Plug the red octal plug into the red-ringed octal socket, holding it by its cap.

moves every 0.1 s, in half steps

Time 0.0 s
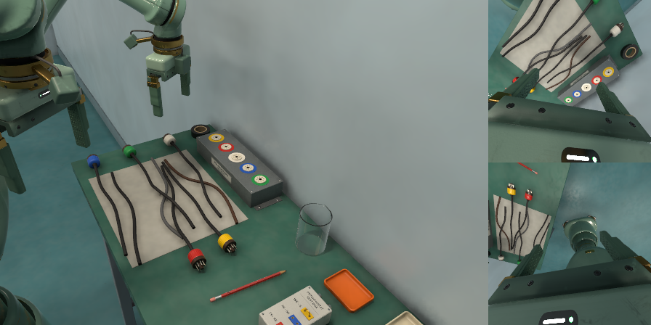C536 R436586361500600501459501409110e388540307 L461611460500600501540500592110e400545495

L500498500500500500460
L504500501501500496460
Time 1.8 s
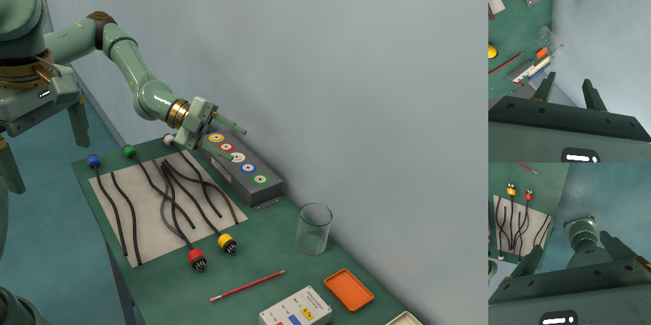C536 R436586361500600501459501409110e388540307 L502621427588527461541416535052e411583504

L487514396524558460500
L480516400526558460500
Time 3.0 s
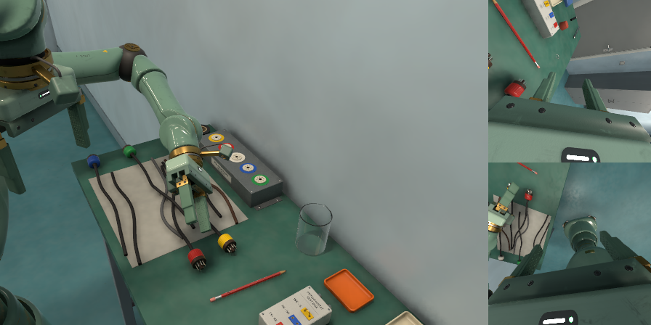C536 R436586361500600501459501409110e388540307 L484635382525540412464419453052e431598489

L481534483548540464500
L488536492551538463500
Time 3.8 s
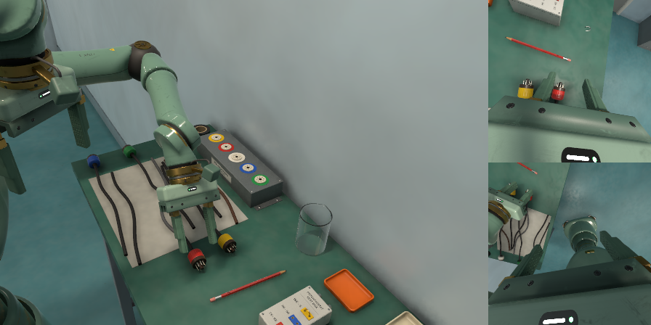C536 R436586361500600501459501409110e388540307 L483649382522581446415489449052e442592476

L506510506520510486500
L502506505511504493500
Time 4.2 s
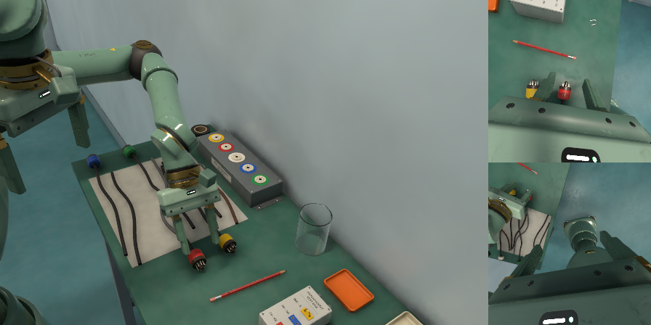C536 R436586361500600501459501409110e388540307 L485651383525585453412500452052e444591474

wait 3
L498498499
hold
hold
L497500501498502499500
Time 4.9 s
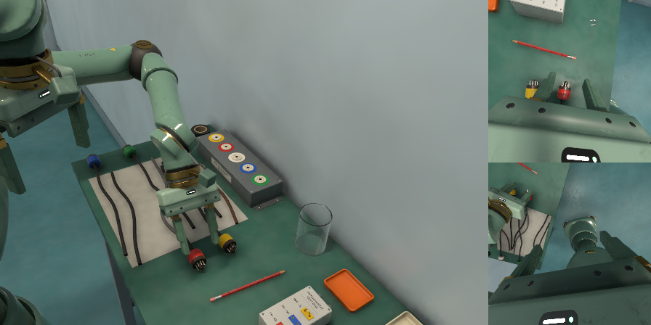C536 R436586361500600501459501409110e388540307 L484651383525585453412500452052e444591474

L494508506495502496500
L491518514491500495500
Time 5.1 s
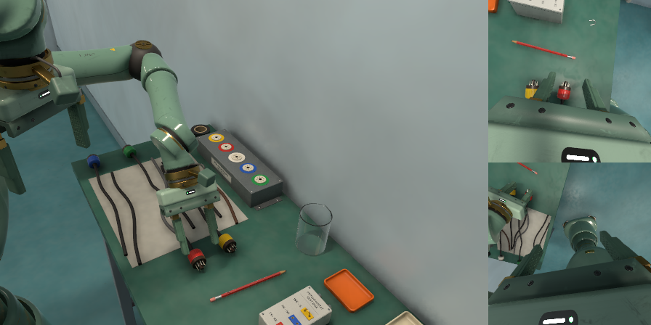C536 R436586361500600501459501409110e388540307 L484651383525584452412500453052e443591475

L487530525484500492500
L484540533481500489500
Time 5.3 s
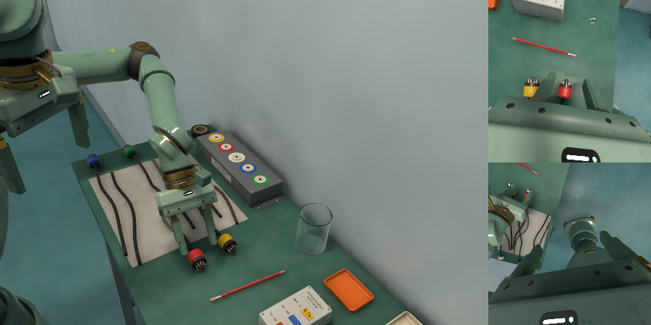C536 R436586361500600501459501409110e388540307 L483654386528580448412500453052e440593479

L485544526482502490500
L488542517487502494500
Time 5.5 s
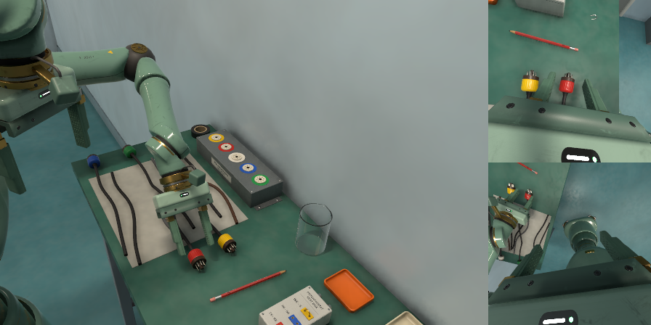C536 R436586361500600501459501409110e388540307 L481659389531576442412500453052e437596483

L495538507
L499534502
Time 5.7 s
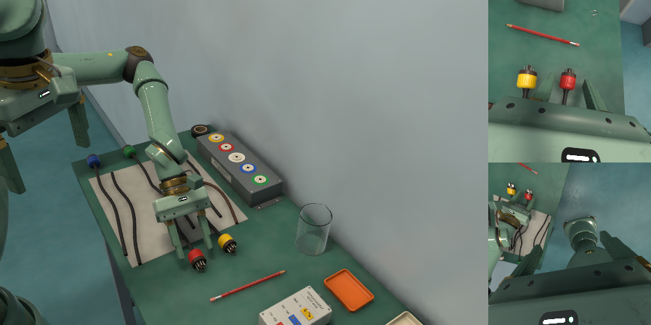C536 R436586361500600501459501409110e388540307 L480663390531574440411500454052e435598484

L500526500
L497516501
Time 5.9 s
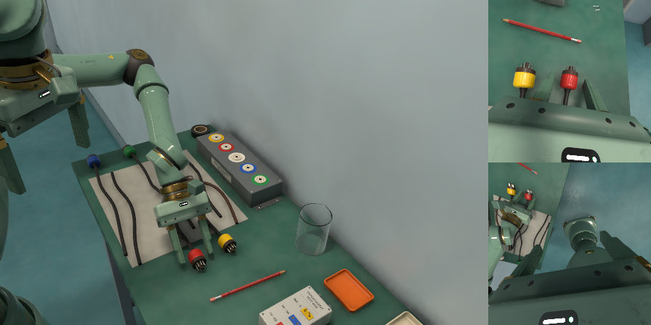C536 R436586361500600501459501409110e388540307 L481667390531574440411500454052e436599484

hold
L500500500
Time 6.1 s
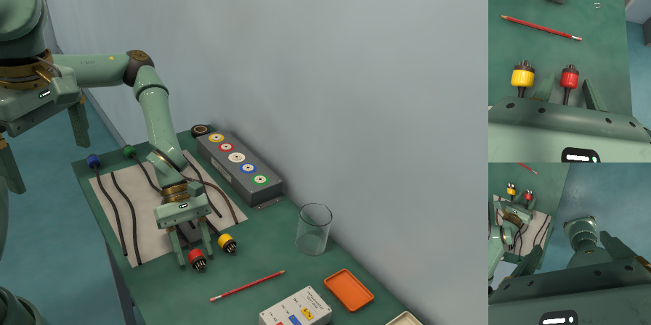C536 R436586361500600501459501409110e388540307 L480667390531574440411500454052e436600484

L500500500
L500500500500500500460
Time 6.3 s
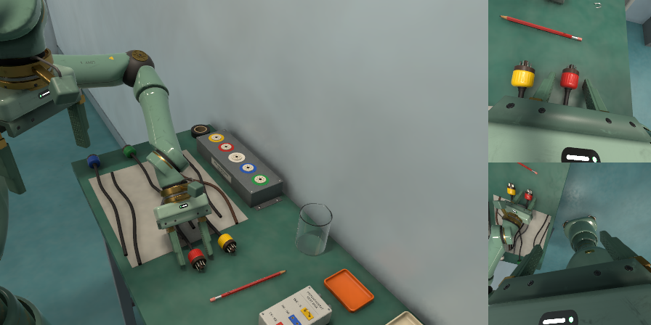C536 R436586361500600501459501409110e388540307 L480668390531574440411500454051e436600483

L498500499500500500460
L498498499500500500463
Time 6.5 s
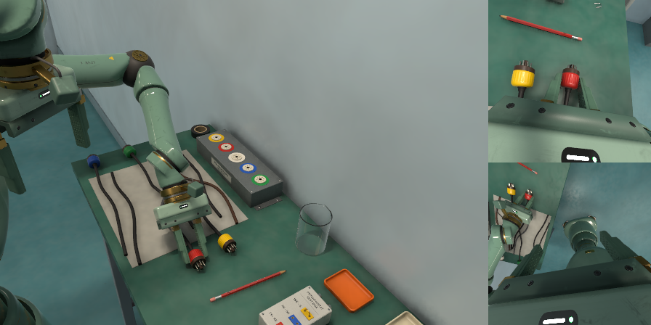C536 R436586361500600501459501409110e388540307 L480668390531574440411500454030e436600483

hold
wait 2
L501496498
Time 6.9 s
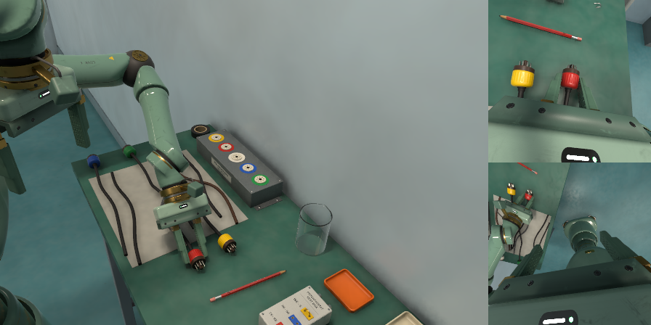C536 R436586361500600501459501409110e388540307 L480667390531574440411500454030e436600483

L505492493
L509488480
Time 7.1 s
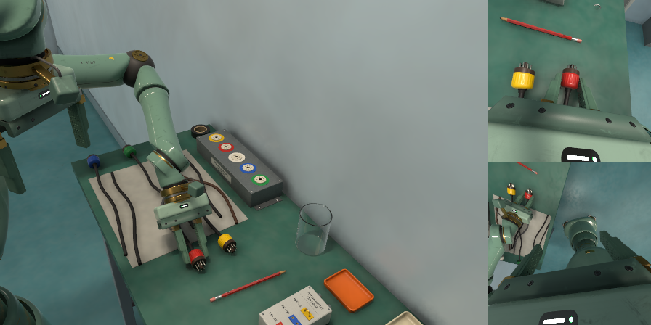C536 R436586361500600501459501409110e388540307 L481667389531574440411500454030e436600483

L516484465
L524482449
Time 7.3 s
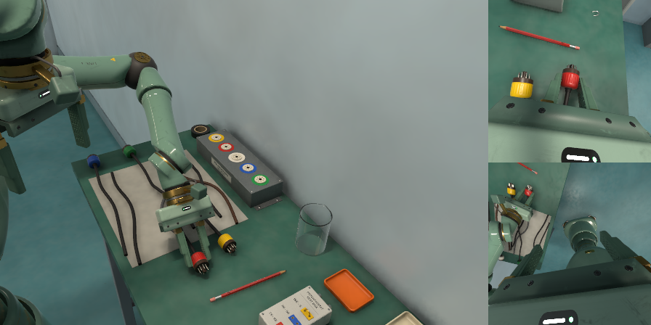C536 R436586361500600501459501409110e388540307 L483665385531574440411500454030e438600480

L530480436
L536478428
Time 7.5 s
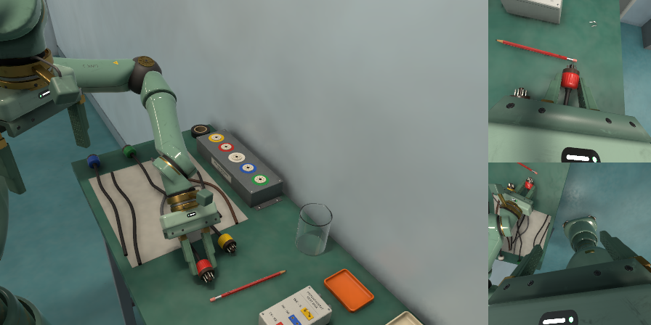C536 R436586361500600501459501409110e388540307 L487663377531574440411500454030e442600475

R500498500502500501460 L539474425e539494431
R503500499507502498460 L537470424e536488428
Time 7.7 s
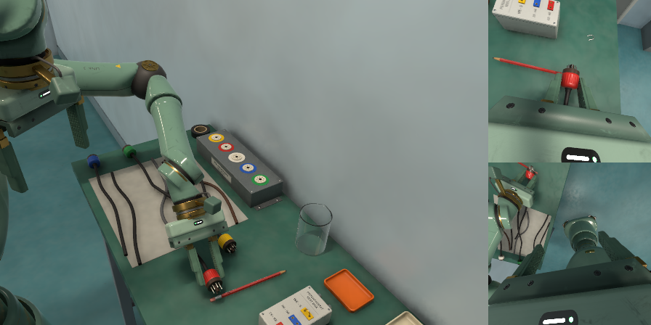C536 R436586361500600501458501409089e388540307 L491661370531574440411500454030e446600468

R505502498516506497460 L536460428
R510502497528510497482 L530444438500500500500
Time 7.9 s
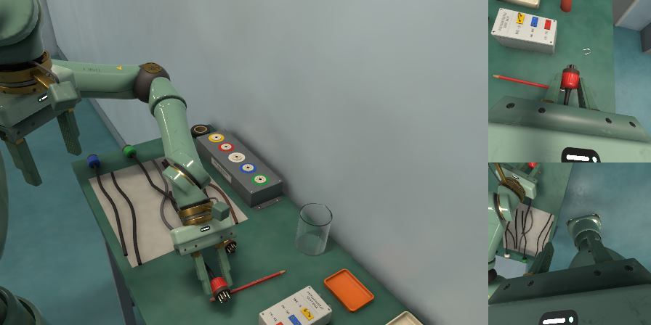C536 R437586361501600508456508410056e388541304 L495656362531574440411500454030e449599461

R518504498543514498500 L520426454499502504500
R528504499556516498500 L505408480497506508500
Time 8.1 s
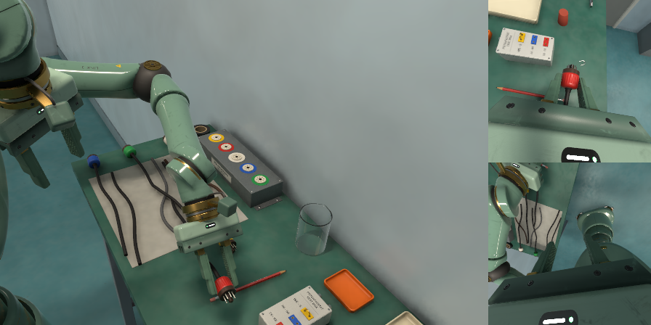C536 R438586361502598520453519414056e389546297 L497650359530574440411499454030e451596456

R535504502563518496500 L489398507495510513500
R541502510566520499500 L472392533495516521500
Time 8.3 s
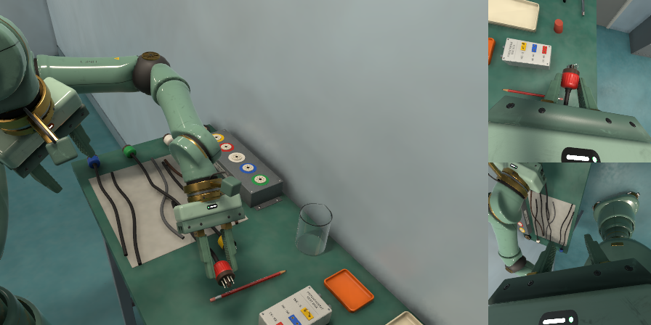C536 R443587361506589546446542427056e390554289 L495637359523575437410493458030e451591458

R543500515567518502500 L460390550495522528500
R548500521569516503500 L451392561493526532500
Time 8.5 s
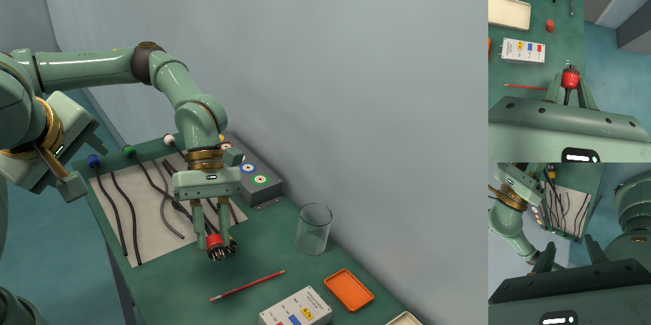C536 R448587363508575565442557442056e391565283 L491626365510575434408482465030e450587462

R548498525571514503500 L446398570492526535500
R548496532570512505500 L442402575493528538500
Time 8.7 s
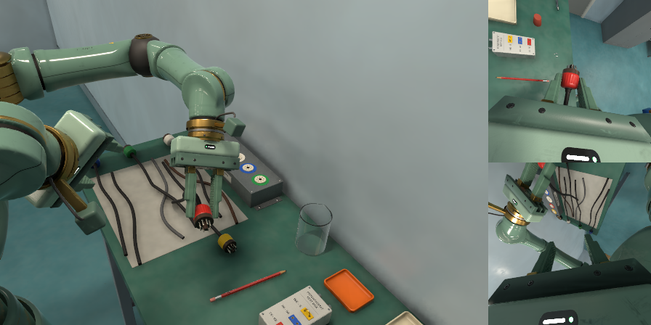C536 R453587365511557581438568461056e392576280 L485615372495573432408470474030e447584467

R548494538569510507500 L440402581493530538500
R546492545567508508500 L440406583493532540500
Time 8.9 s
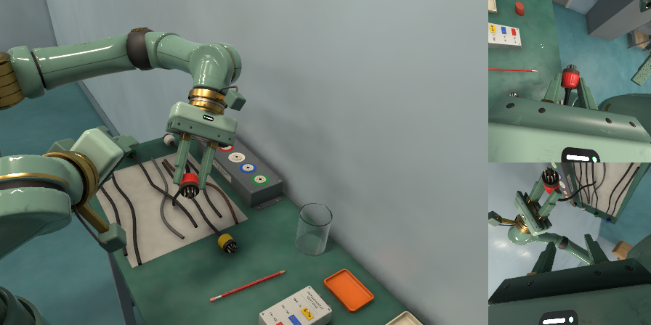C536 R457587368512542590436572475056e394588281 L481608378483570431410460482030e445582471

R540492550564506510500 L439408585491532544500
R533492552554504508500 L444418578491532544500
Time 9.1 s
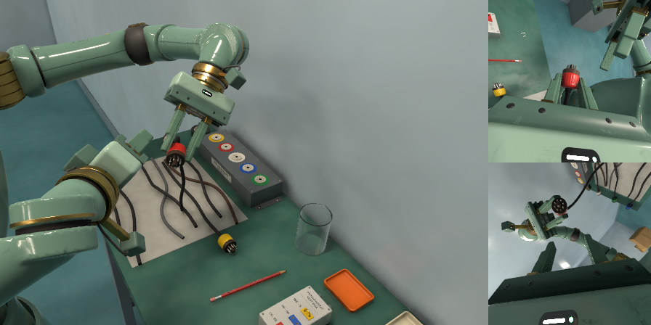C536 R462586374513516598432573497056e395598286 L473596389461562432417444496030e444580473

R525494549542504506500 L450430565493530538500
R515494541527502503500 L465450547494522530500
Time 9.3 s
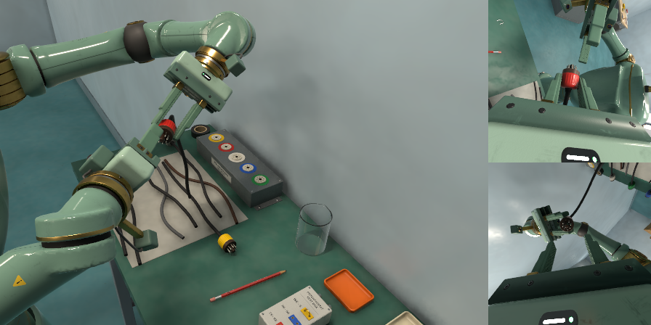C536 R464586378514506599430572505056e397605291 L469590393450556434423436504030e443579474

R507496530515502501500 L478468528497514520500
R502498520 L489486513501508511500
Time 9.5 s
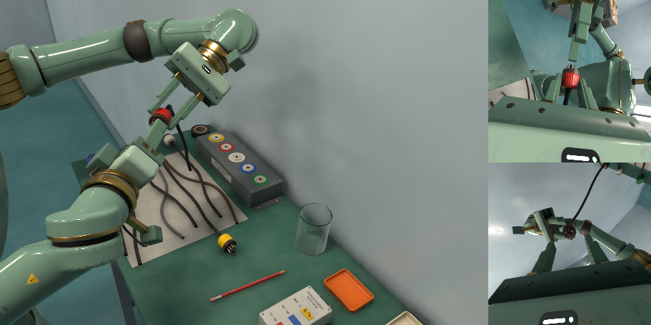C536 R465586382514500599430571510056e397608294 L467586397442550436429430510030e443578474

R500498513 L494496504
hold
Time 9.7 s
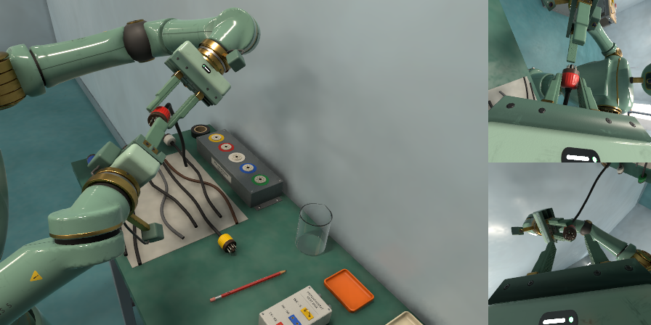C536 R466585383514499599430571511056e398608295 L466586397441550437430429510030e443578473

hold
hold
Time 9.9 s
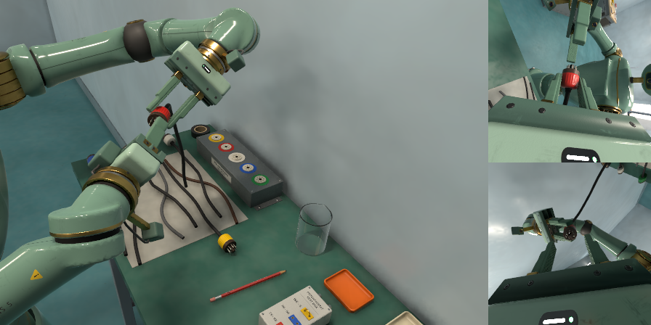C536 R466585383514500599430571510056e398608295 L466586397441550437430429510030e443578473

R498500499
hold
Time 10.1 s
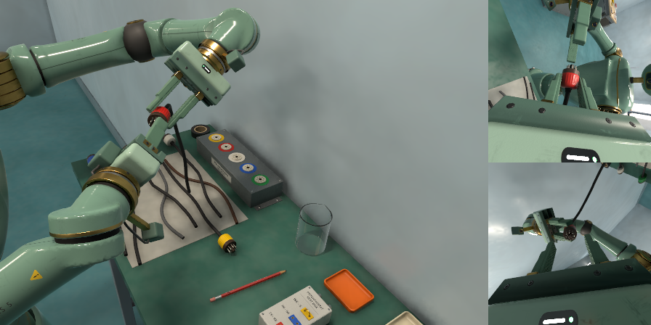C536 R466586383514500599430571510056e398608295 L467586397441550437430429510030e443578473

hold
hold
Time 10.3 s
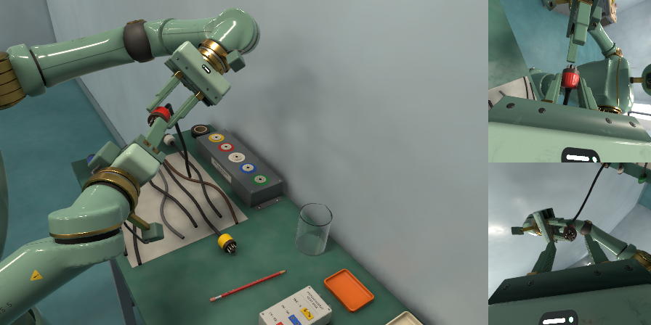C536 R466586383514500599430571510056e398608295 L467586397441550437430429510030e443578473

hold
hold
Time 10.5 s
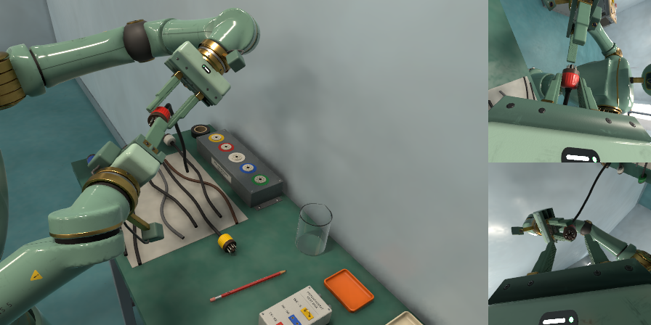C536 R466586383514500599430571510056e398608295 L467586397441550437430429510030e443578473

R497498501
hold
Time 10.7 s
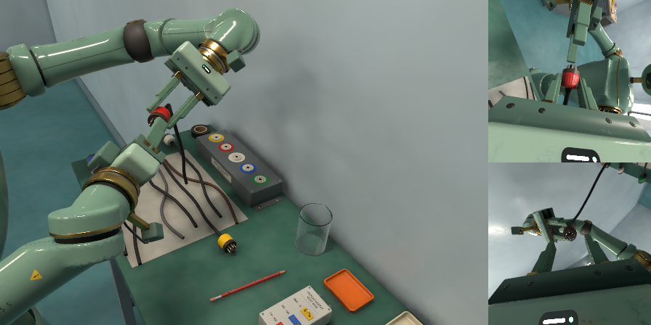C536 R465586383514500599430571510056e398608295 L467586397441550437430429510030e443578473

R498498499
hold
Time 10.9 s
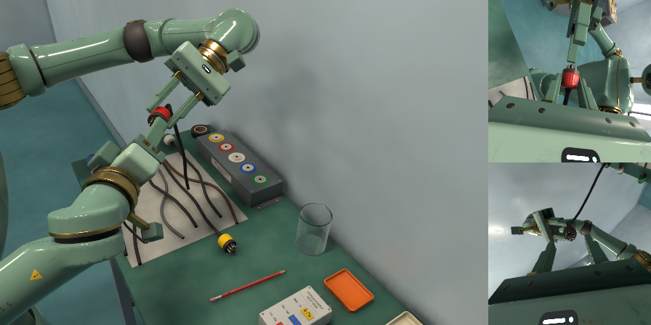C536 R465585383514500599430571510056e398608295 L467586397441550437430429510030e443578473

hold
hold
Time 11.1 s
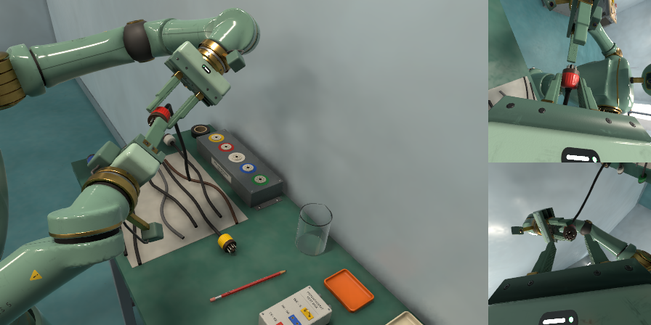C536 R466585383514500599430571510056e398608295 L467586397441550437430429510030e443578473

hold
hold
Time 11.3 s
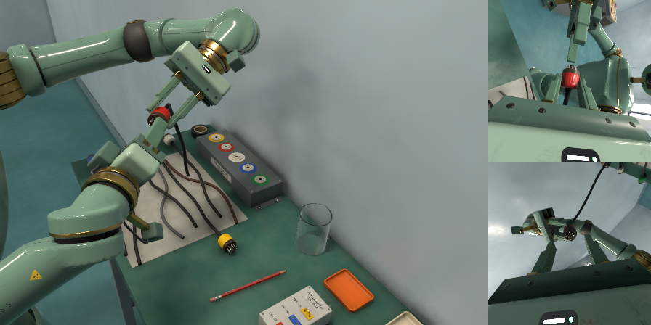C536 R466585383514500599430571510056e398608295 L467586397441550437430429510030e443578473

hold
hold
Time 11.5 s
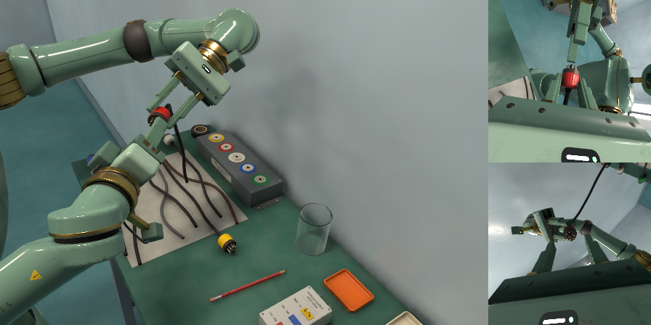C536 R466585383514500599430571510056e398608295 L467586397441550437430429510030e443578473

hold
hold
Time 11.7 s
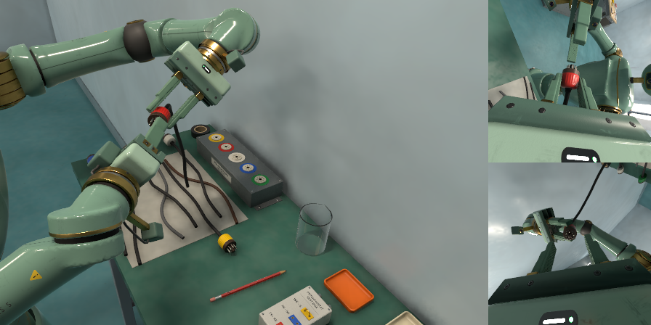C536 R466585383514500599430571510056e398608295 L467586397441550437430429510030e443578473

hold
hold
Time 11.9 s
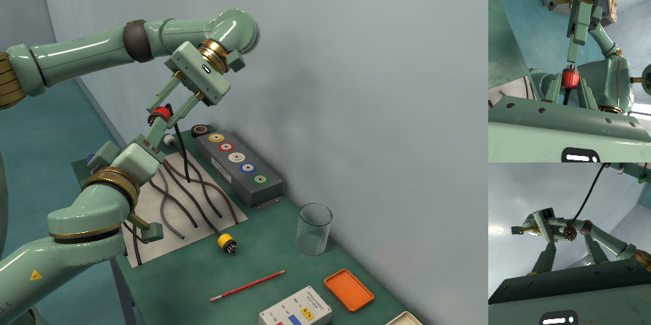C536 R466585383514500599430571510056e398608295 L467586397441550437430429510030e443578473

hold
hold
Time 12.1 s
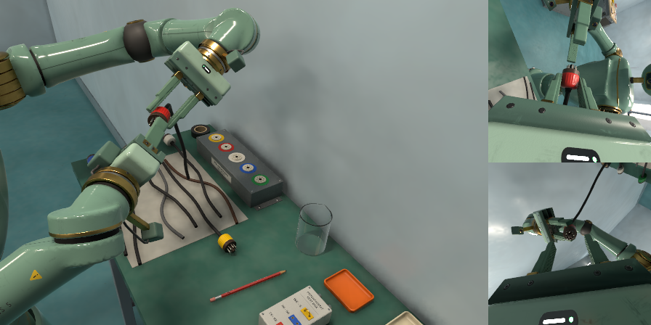C536 R466585383514500599430571510056e398608295 L467586397441550437430429510030e443578473

hold
hold
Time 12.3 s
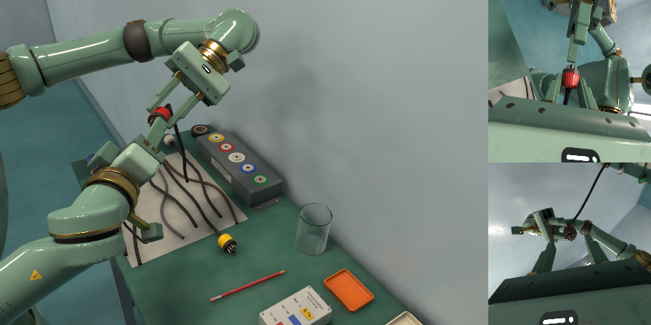C536 R466585383514500599430571510056e398608295 L467586397441550437430429510030e443578473

hold
hold
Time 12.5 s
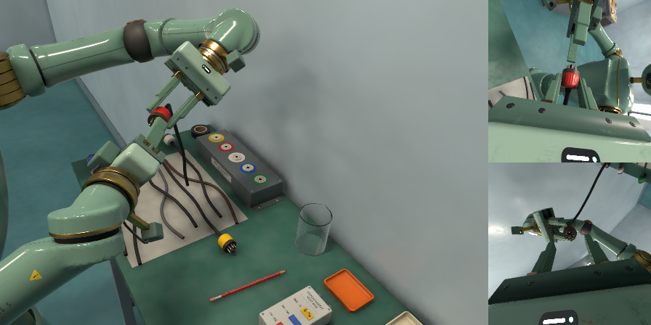C536 R466585383514500599430571510056e398608295 L467586397441550437430429510030e443578473

hold
hold
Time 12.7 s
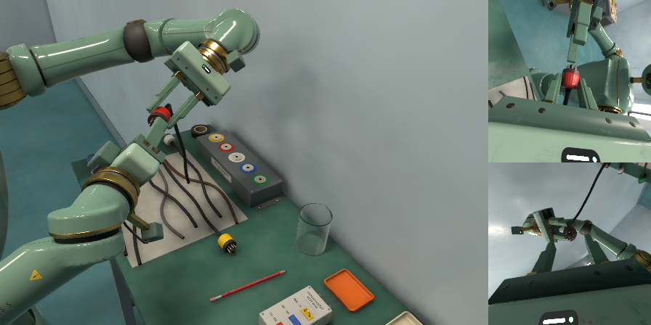C536 R466585383514500599430571510056e398608295 L467586397441550437430429510030e443578473

hold
hold
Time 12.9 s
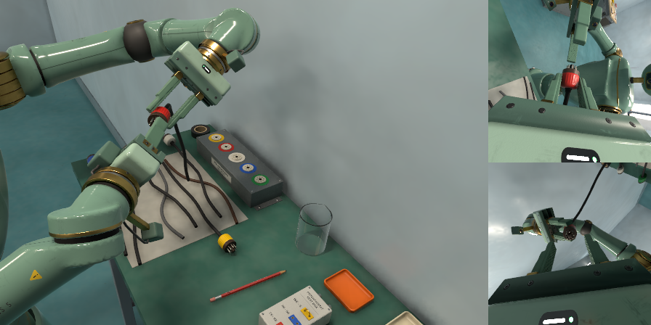C536 R466585383514500599430571510056e398608295 L467586397441550437430429510030e443578473

hold
R499498510500500500490
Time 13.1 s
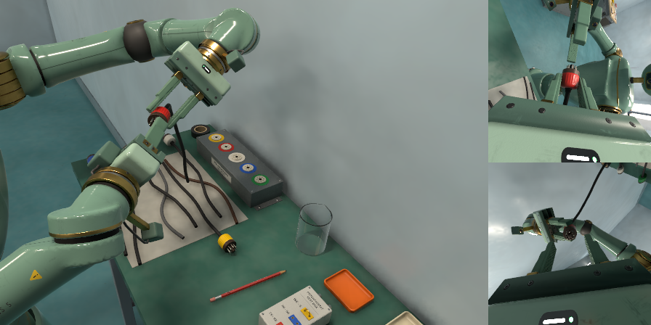C536 R466585383514500599430571510056e398608295 L467586397441550437430429510030e443578473

R500498523
R503500539
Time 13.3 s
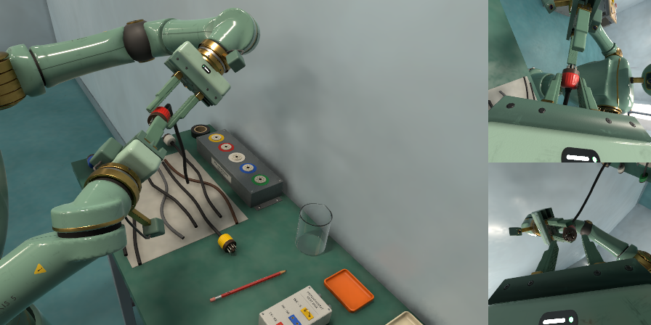C536 R466585385514500599430571510046e398608297 L466586397441550437430429510030e443578473

R505500548499500502500
R506500544
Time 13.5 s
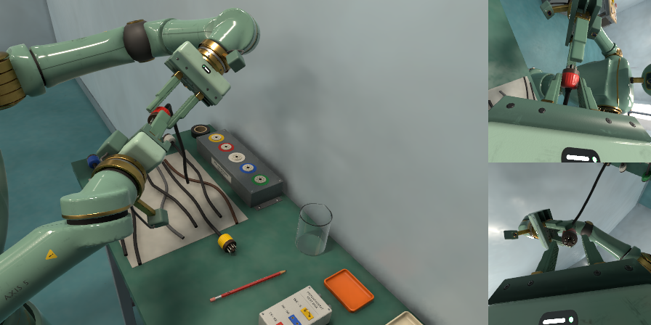C536 R466586390514500599430570510046e400607300 L467586397441550437430429510030e443578473

R504500537
R504500527
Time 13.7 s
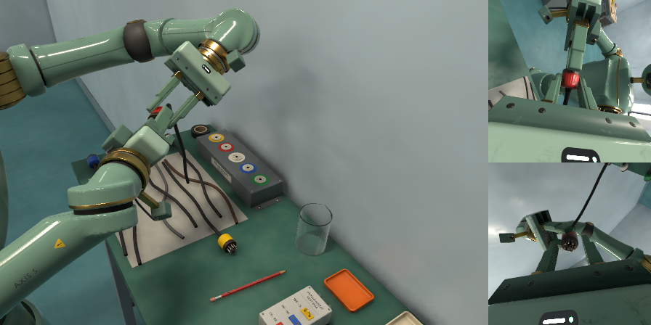C536 R467586395514500599429570510046e401607303 L467586397441550437430429510030e443578473

R500498517500500500460
R500498506500500500460
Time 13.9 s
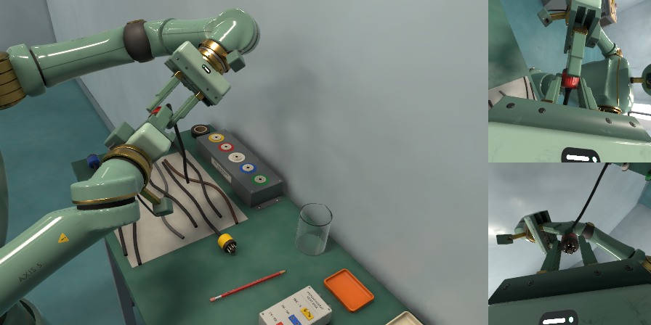C536 R467586396514500599429570510031e401606305 L467586397441550437430429510030e443578473

R499500502500500500466
L498498499
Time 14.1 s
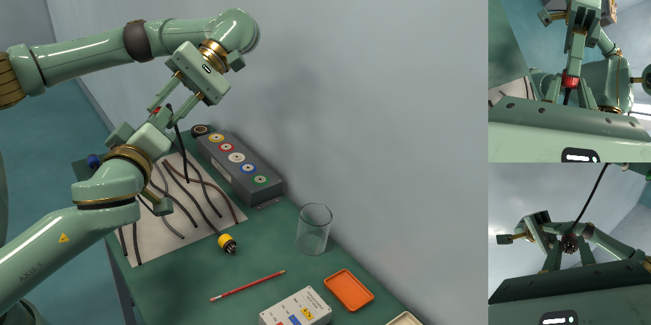C536 R467586396514500599429570510031e401606305 L467586397441550437430429510030e443578473

L498498499500500500540
L498498499500500500540
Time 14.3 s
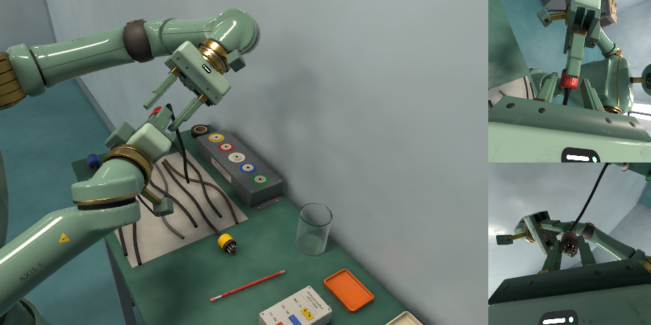C536 R467586396514500599429570510031e401606305 L467586397441550437430429510045e443578473

L498498499500500500529
hold
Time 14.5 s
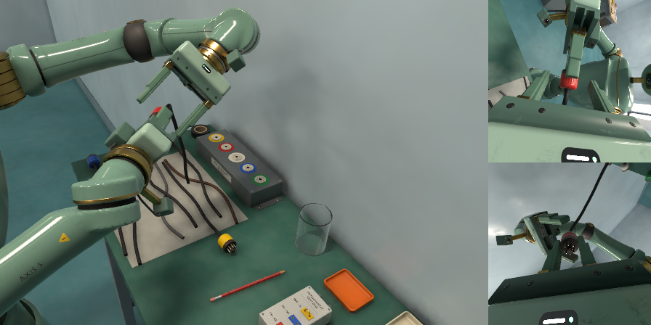C536 R467586397514500599429570510031e401606305 L467586397441550437430429510074e443578473

R497498501501500503500
R498498499503500516500
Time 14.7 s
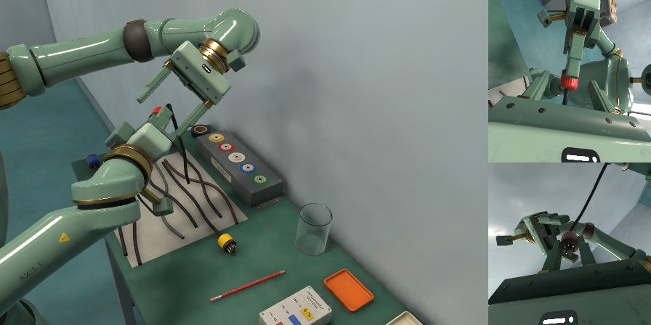C536 R467586397514500599428569510031e401606305 L467586397441550437430429510074e443578473

R498498499505500534500
R498498499508500562500 L497500501
